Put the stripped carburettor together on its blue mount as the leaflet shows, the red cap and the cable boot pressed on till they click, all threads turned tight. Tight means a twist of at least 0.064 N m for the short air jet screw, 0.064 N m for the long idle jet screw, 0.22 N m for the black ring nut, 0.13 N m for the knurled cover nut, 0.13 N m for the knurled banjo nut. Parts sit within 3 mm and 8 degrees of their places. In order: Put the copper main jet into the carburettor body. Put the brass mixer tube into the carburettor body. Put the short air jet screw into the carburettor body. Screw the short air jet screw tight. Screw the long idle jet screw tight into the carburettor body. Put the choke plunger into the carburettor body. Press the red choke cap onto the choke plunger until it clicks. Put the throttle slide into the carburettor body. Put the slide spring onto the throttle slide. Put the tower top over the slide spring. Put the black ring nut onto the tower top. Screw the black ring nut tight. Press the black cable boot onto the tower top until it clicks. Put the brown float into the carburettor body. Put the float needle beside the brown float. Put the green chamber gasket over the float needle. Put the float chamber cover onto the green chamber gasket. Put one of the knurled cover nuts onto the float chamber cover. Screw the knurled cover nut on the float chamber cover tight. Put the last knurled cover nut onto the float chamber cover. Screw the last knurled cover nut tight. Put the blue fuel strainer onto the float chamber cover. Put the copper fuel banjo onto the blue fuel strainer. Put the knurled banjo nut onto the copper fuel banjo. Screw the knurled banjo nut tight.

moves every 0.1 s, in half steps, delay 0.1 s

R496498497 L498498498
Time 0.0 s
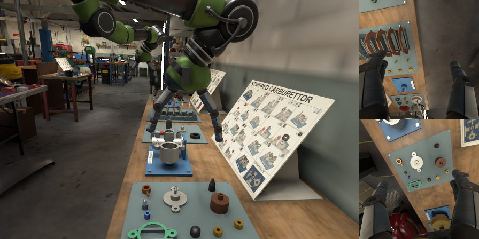C517 R504540356500600500599500484126t500425646i512574647m488574647e442459328 L452533537500600500401500516126t500575645i512426647m488426647e421475463

R496492497e506488501 L498492498
R496480497e504476501 L498480498e504480503
R496468497e504464501 L496466499e502468502
R496466497e504460503 L496466497e502464502
R494476499e506470503 L496476497e502474502
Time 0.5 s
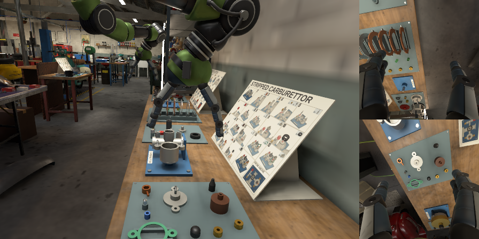C517 R504535355500600500599500484126t500425646i512574647m488574647e442455328 L453528537500600500401500516126t500575645i512426647m488426647e421471463

hold
hold
hold
R506500479501510496500t500506500i500494500m500494500 L527500474502510498500t500493500i500507500m500507500
R511504455499522492500t500512500i500488500m500488500 L557504447505522497500t500488500i500512500m500512500
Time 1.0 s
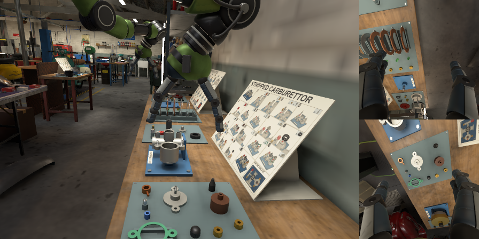C517 R505534355500600500599500483126t500427646i512572647m488572647e442454328 L454528536500600500401500517126t500573646i512428647m488428647e421470462

R518508416500540486500t500511500i500489500m500489500 L583508416505532495500t500489500i500511500m500511500
R521512386501554482500t500508500 L594506398505538495500i500503500m500503500
R513512362501566482500t500507501i500495501m500495501 L594506384505542493500t500492501i500506501m500506501
R498512354501572484500t500502500i500498500m500498500 L589508377505544493500t500498500i500503500m500503500
R476514352500574486500t500507501i500495501m500495501 L580510373505544493500t500498499i500503499m500503499
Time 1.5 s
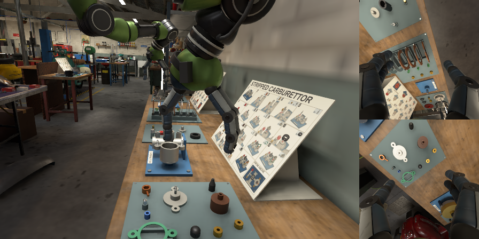C517 R509537330512599497582489443102t500441646i512559647m488559647e431468313 L475530514505600504411502545101t500559646i512441647m488441647e423477446

R457516357502574490500t500518501i500486501m500486501 L572510370503544494500t500493500i500504500m500504500
R435520366503574494500t500501500i500500499m500500499 L561512364503544494500t500480500i500513501m500513501
R419524375506576499500t500509500i500492500m500492500 L552512359501544494500t500501500i500500499m500500499
R403528387508576503500t500490498i500506498m500506498 L540516355501544496500i500496499m500496499
R391530399509574508500i500505499m500505499 L530516353500546498500t500511499
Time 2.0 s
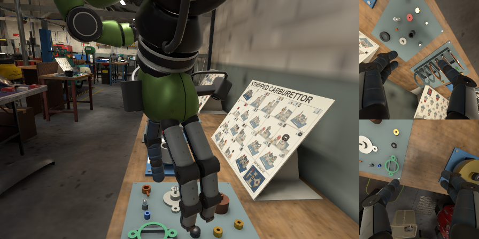C517 R495542299512599493535489407084t500450647i512552648m488552648e409481301 L490533483510599504432504573092t500555646i512445647m488445647e419483430

R382532416512572512500 L517520351500546500500i500497500m500497500
R384530432512566512500 L504522351500548500500
R402524453511554510500 L490526352500548502500
R428516472509538508500 L479528355499548504500
R460508487505522505500 L467532357499550506500
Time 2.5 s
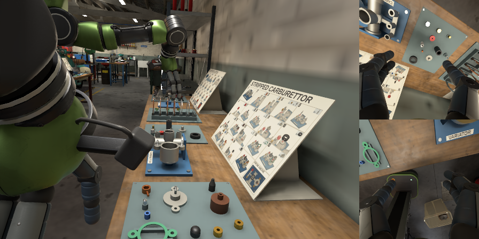C517 R472548285502600499488499401099t500441645i512557647m488557647e389487300 L491538449509600502464502593100t500559645i512442647m488442647e407487418

L456534361499550506500
L441536367499552508500
L432536373499552508500
R498498502 L427532391501548508500
L429528413501542508500
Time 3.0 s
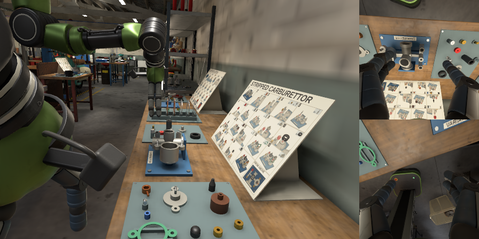C517 R470549284500600500484500401099t500441645i512557647m488557647e387487300 L479546418503600500504500600100t500559645i512442647m488442647e391489415

L452516447499526506500
L477508478
hold
hold
L500500502500500500500
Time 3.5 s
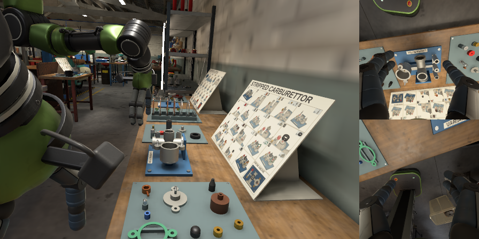C517 R470549284500600500484500401099t500441645i512557647m488557647e387487300 L473549412500600500515500599100t500559645i512442647m488442647e387489416

hold
hold
hold
R496498499 L496498499
L496498501
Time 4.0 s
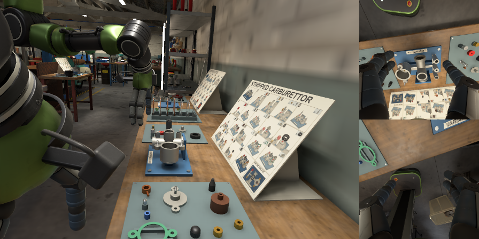C517 R470549284500600500484500401099t500441645i512557647m488557647e387487300 L473549412500600500515500599100t500559645i512442647m488442647e386489416

hold
L498498502
R498498502
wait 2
B502503502
B508511509
B516522517
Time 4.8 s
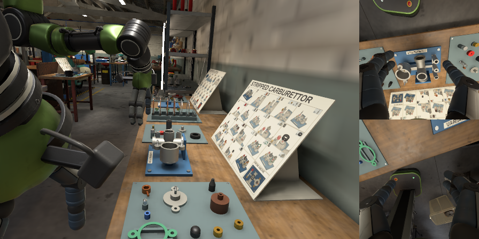C517 R470549285501600500485500401099t500441645i512557647m488557647e389488302 L473548413501600500515500599100t500559645i512442647m488442647e387489418

B524533525
B530542532
B533548536
B534549537
B532547536
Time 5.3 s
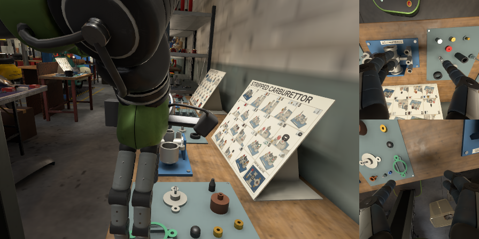C517 R497549318500600500496500400099t500441645i512557647m488557647e415487327 L485549445500600500503500600100t500559645i512442647m488442647e400489442

B529542533
B524534527
B517523519
L497496492 B508512510
hold
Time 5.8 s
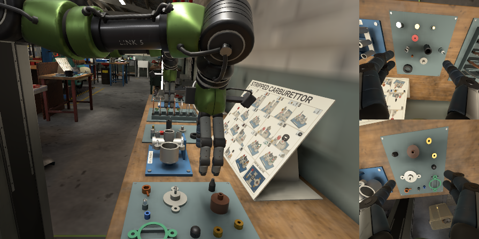C517 R516548349500600499506499400099t500441645i512557647m488557647e431488346 L491549474500600499493501600100t500559645i512442647m488442647e405489459

hold
hold
hold
hold
hold
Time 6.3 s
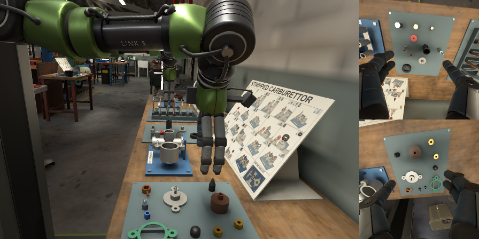C517 R515549348500600500506500400099t500441645i512557647m488557647e432487346 L491548473500600500493500600100t500559645i512442647m488442647e406489459

hold
hold
hold
hold
hold
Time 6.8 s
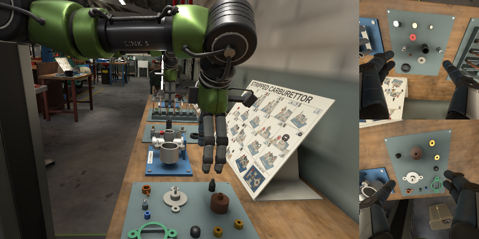C517 R516548348500600500506500400099t500441645i512557647m488557647e432488346 L491548473500600500493500600100t500559645i512442647m488442647e406489459

hold
E490503
E466511
E440520
E428525
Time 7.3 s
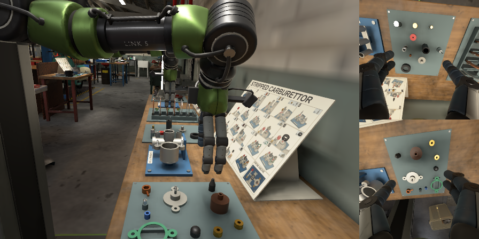C517 R516549348500600500506500400099t500441645i512557647m488557647e432488346 L491549473500600500493500600100t500559645i512442647m488442647e406489459

E438522
hold
hold
hold
hold
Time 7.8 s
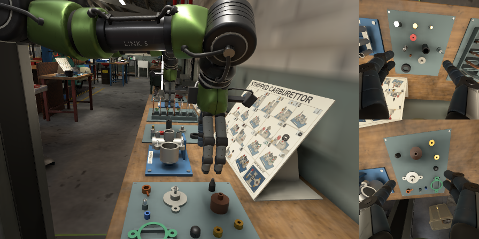C517 R516549348500600500506500400099t500441645i512557647m488557647e432488346 L491549473500600500493500600100t500559645i512442647m488442647e406489459

hold
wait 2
L500502498500502500500t500492500i500508500m500508500
L502508496500504500500t500488500i500512500m500512500
L506514494500506500500t500488500i500512500m500512500
L508518492500508500500t500488500i500512500m500512500
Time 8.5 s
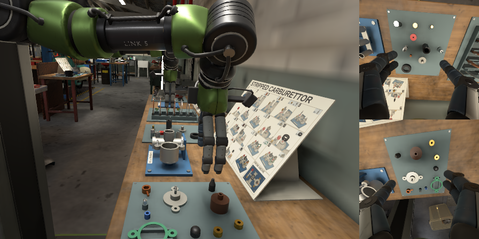C517 R516549348500600500506500400099t500441645i512557647m488557647e432488346 L492550473500600500495500600079t500548645i512452647m488452647e406489459

L511520491500510500500t500488500i500512500m500512500
L511520491500510500500t500488500i500512500m500512500
L511520491500510500500t500488500i500512500m500512500
L513520491500508498500t500488500i500512500m500512500
L511522491500508498500t500488500i500512500m500512500
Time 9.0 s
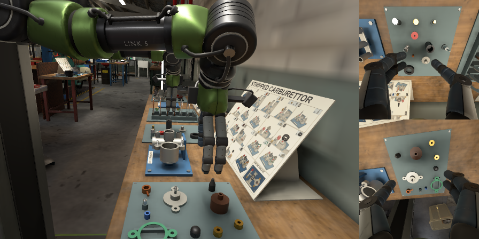C517 R516549348500600500506500400099t500441645i512557647m488557647e432488346 L495555471500600500503500600043t500530646i512470647m488470647e409489459

L511520491500510500500t500488500i500512500m500512500
L511520491500510500500t500497499i500503499m500503499
L513520491500510500500t500488496i500510497m500510497
L511522491500510500500t500498500i500502500m500502500
L511522491498510500500t500489497i500509498m500509498
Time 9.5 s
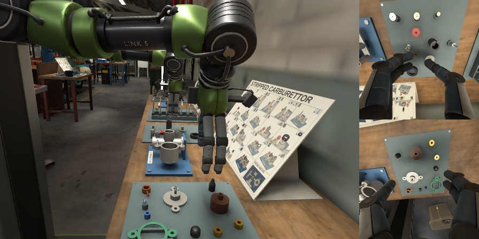C517 R516549348500600500506500400099t500441645i512557647m488557647e432488346 L498560468500600500510500599016t500516644i512483645m488483645e411489459

L511522491498508500500t500502502i500500501m500500501
L510522493500508498500t500496499i500504499m500504499
L512522493500506498500t500505502i500498501m500498501
L510524495500506500500i500498501m500498501
L512524495500506500500
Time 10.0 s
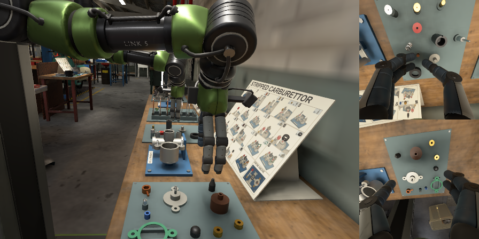C517 R516548348500600500506500400099t500441645i512557647m488557647e432488346 L501565466500600500516500599015t500517645i512484646m488484646e414489458

L512526495i500499501m500499501
L512526497
L510526497
L510526499
L510528499
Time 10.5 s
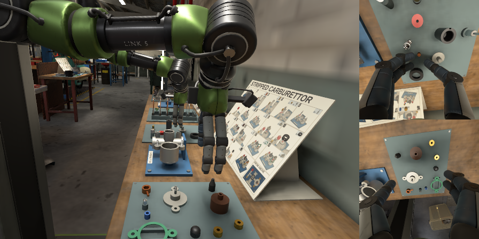C517 R516549348500600500506500400099t500441645i512557647m488557647e432488346 L504572466500600500518500598018t500518645i512483647m488483647e419488458

L510524499
L508518498
hold
hold
hold
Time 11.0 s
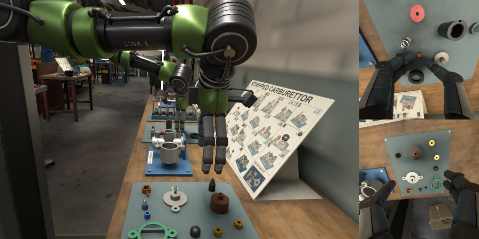C517 R516549348500600500506500400099t500441645i512557647m488557647e432488346 L506576465500600500518500598018t500518645i512483647m488483647e422488457

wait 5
L498512502
L498524502
L498528502
L500524502
L498518502
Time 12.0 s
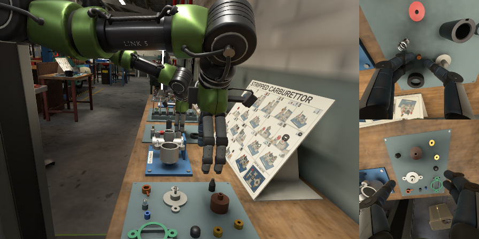C517 R516549348500600500506500400099t500441645i512557647m488557647e432488346 L506580466500600500518500598018t500518645i512483647m488483647e425488457

L498512502
hold
hold
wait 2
L496500502
L496496502t500497500i500504500m500504500
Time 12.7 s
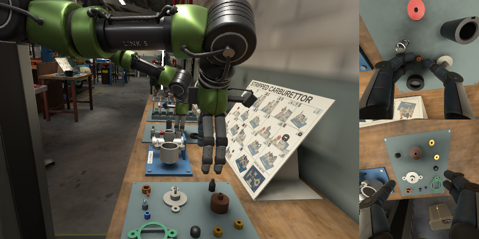C517 R516549348500600500506500400099t500441645i512557647m488557647e432487346 L506581466500600500518500598018t500518645i512483647m488483647e425487457

Lt500496500i500505500m500505500
Lt500496500i500505500m500505500
Lt500496500i500505500m500505500
Lt500496500i500505500m500505500
Lt500496500i500505500m500505500
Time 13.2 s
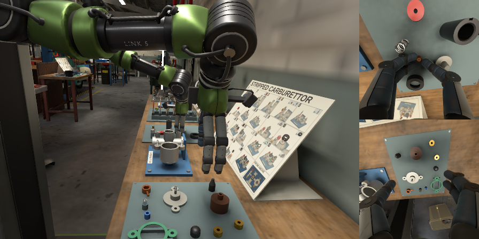C517 R516548348500600500506500400099t500441645i512557647m488557647e432488346 L505581466500600500518500598007t500513645i512489647m488489647e425488457

L498498500t500496500i500505500m500505500
Lt500499499i500502499m500501499
Lt500496498i500504498m500502499
Li500505497m500502498
L498498500t500495498m500503499
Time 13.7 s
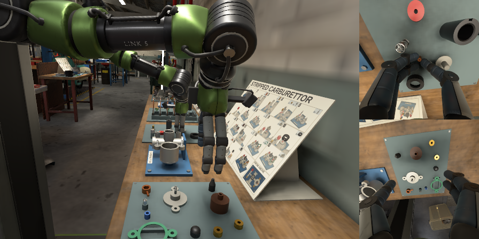C517 R516549348500600500506500400099t500441645i512557647m488557647e432488346 L505581466500600500518500598001t500511645i512491647m488494646e425488457

L498490500
L498482500i500506498m500501500
L498472500
L498470500t500497499
L498476500
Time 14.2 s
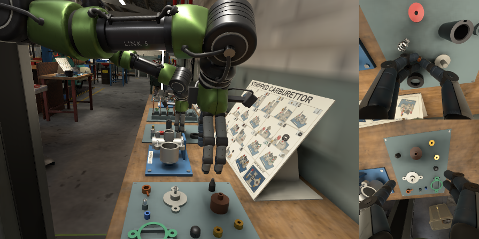C517 R516549348500600500506500400099t500441645i512557647m488557647e432488346 L505577466500600500518500598000t500510645i512491647m488496645e422488457

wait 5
L500498502
hold
hold
L500500500
hold
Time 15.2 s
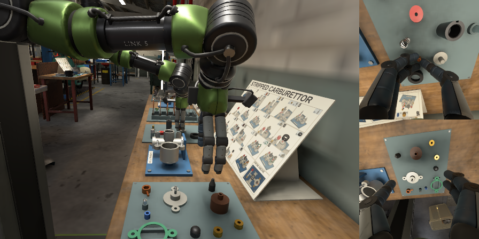C517 R516548348500600500506500400099t500441645i512557647m488557647e432488346 L506575466500600500518500598000t500510645i512491647m488496645e422488457

hold
hold
L494484496500502500500
L489468485500504500500
L476456459498508502500
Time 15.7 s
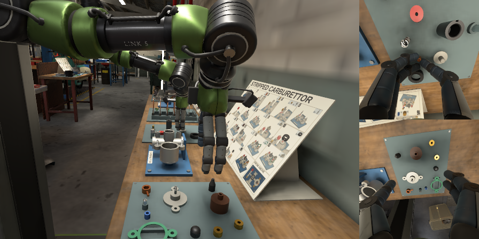C517 R516549348500600500506500400099t500441645i512557647m488557647e432488346 L505573465500600500519500598000t500510645i512491647m488496645e421488458

L462452430496514502500
L447454403496518504500
L438462387496522506500
L436468381494522506500
L436474383494522506500
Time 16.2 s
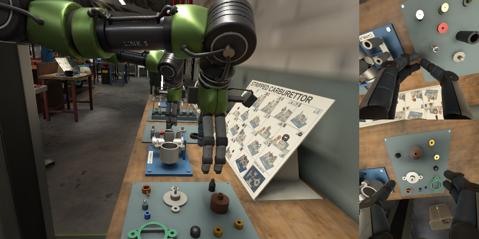C517 R516548348500600500506500400099t500441645i512557647m488557647e432488346 L494563443497600498532503595000t500510645i512491647m488496645e411489458

L443482399496520506500
L454492418496516506500
L469504446496510504500
L483510471
L493510490498502502500
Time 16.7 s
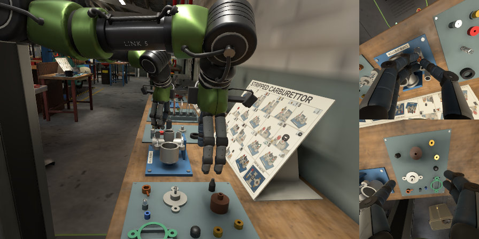C517 R516549348500600500506500400099t500441645i512557647m488557647e432487346 L485562426494600496542506590000t500510645i512491647m488496645e409489459

hold
L498500500
hold
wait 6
L498502500
L496504498
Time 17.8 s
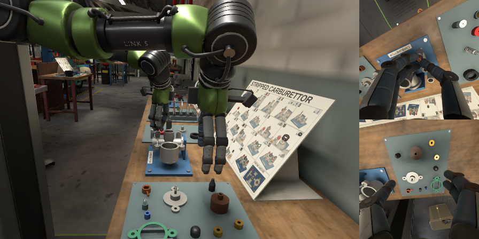C517 R516549348500600500506500400099t500441645i512557647m488557647e432488346 L485563426494600495543507590000t500510645i512491647m488496645e410489458

L496506498i500507497
L498506500
hold
hold
hold
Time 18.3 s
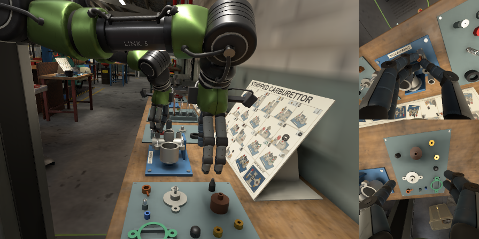C517 R516549348500600500506500400099t500441645i512557647m488557647e432488346 L485564426494600495543507590000t500510645i512491647m488496645e410489458

L498500500t500498500i500505498
Lt500499500i500502499
Lt500501500i500499500m500499500
Lt500502499i500497500m500497500
Lt500503499i500496500m500496500
Lt500504500i500496500m500495500
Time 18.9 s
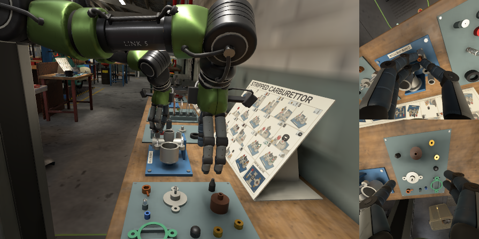C517 R516549348500600500506500400099t500441645i512557647m488557647e432488346 L485564425494600495543507590003t500512645i512489647m488495645e410489458

Li500496500m500493501
Lm500494501
Lm500495501
hold
hold
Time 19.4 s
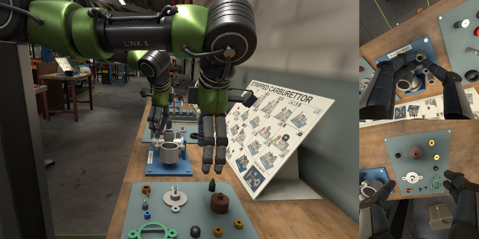C517 R516549348500600500506500400099t500441645i512557647m488557647e432488346 L485564425494600495543507590012t500515645i512485647m488486646e410489458

L495490516
L490482536t500503501i500498500m500497501
L480482571502500498500
L473490601502500496500t500502500
L467500626504500494500m500499500
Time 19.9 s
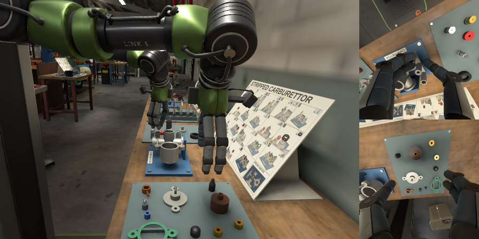C517 R516549348500600500506500400099t500441645i512557647m488557647e432488346 L482561436494600496543506590017t500518646i512483647m488484647e403489462

L465506640504500494500
L465508644504500494500
L465510642504500494500
L467516634504500494500
L474522621504500494500
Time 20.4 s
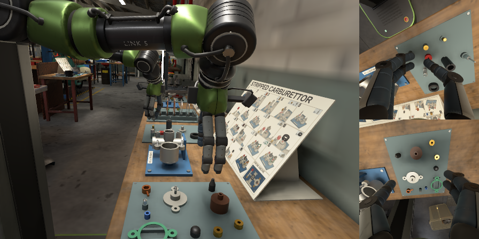C517 R516548348500600500506500400099t500441645i512557647m488557647e432487346 L475564468498600498543503590018t500518645i512483647m488483647e385486461

L487534591
L501544558504500496500
L511544527504500498500
L512538509
L508522500
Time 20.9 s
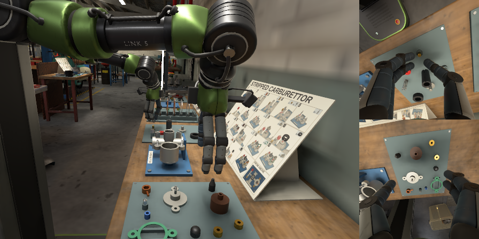C517 R516549348500600500506500400099t500441645i512557647m488557647e432487346 L475572481500600500543501590018t500518645i512483647m488483647e387486457

hold
hold
hold
L498510500
L498522500
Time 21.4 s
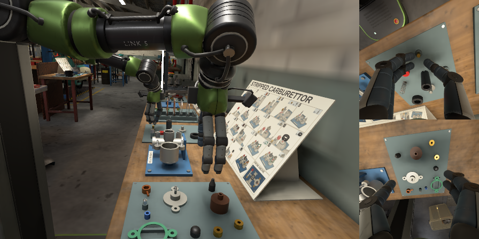C517 R516548348500600500506500400099t500441645i512557647m488557647e432487346 L475574481500600500543500590018t500518645i512483647m488483647e388487457

L498528500
L498524500
L498516500
L498506500
hold
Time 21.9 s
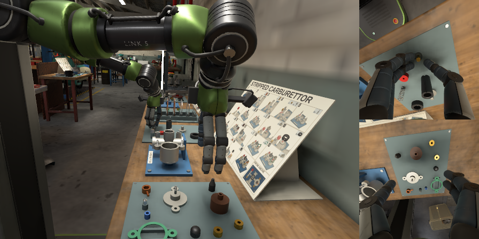C517 R516549348500600500506500400099t500441645i512557647m488557647e432487346 L475579481500600500543500590018t500518645i512483647m488483647e389487457

Lt500496500i500505500m500505500
Li500506500
Lt500496500i500506500m500506500
Lt500496500i500506499m500506499
Lt500496501i500506500m500506500
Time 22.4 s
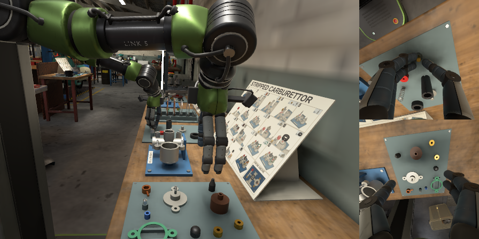C517 R516549348500600500506500400099t500441645i512557647m488557647e432487346 L475579481500600500543500590006t500513645i512489647m488490647e389487457

Lt500496500i500505500m500505500
Lt500499500i500501500m500502500
Lt500497498i500503498m500501499
Lt500495497i500505497m500502498
L498492500
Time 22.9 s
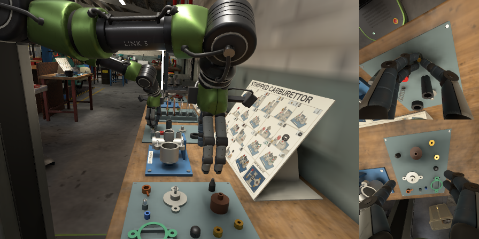C517 R516549348500600500506500400099t500441645i512557647m488557647e432487346 L475579481500600500543500590000t500510645i512491647m488494646e389487457

L500482500t500495499i500506498m500502499
L498472500t500496499
L498468500i500507498
L498476500t500497499i500507497
hold
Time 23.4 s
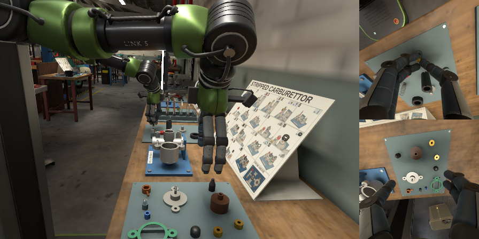C517 R516548348500600500506500400099t500441645i512557647m488557647e432487346 L475574481500600500543500590000t500509645i512491647m488496645e387486457

hold
hold
L503482480
L506466454
L512458419500500502500
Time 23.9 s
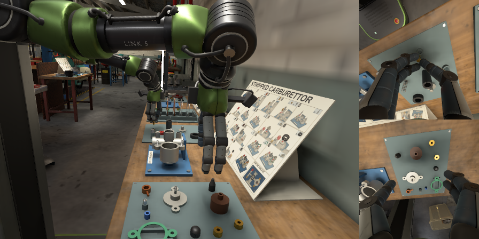C517 R516549348500600500506500400099t500441645i512557647m488557647e432487346 L476571477500600500543500590000t500509645i512491647m488496645e387486458

L516462391500500504500
L521464369500500506500
L523466359500500506500
L523468357500500506500
L523470359500500506500
